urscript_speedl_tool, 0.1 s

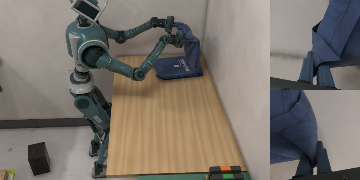R 355 948 1841, 90 18 39, 19 -98 3, 8. L 316 945 2056, 98 19 10, -19 98 -3, 8. Base. Camera 2079, -2 60 80, 100 3 0

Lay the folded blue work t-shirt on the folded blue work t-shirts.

speedl(in_tool([0.010, -0.021, 0.101, 0.00, 0.00, 0.00]), a=5) # right
rq_move(244) # right
speedl(in_tool([-0.045, 0.019, 0.103, 0.00, 0.00, 0.00]), a=5) # left
rq_move(242) # left
set_base([0.000, 0.000, 0.00])
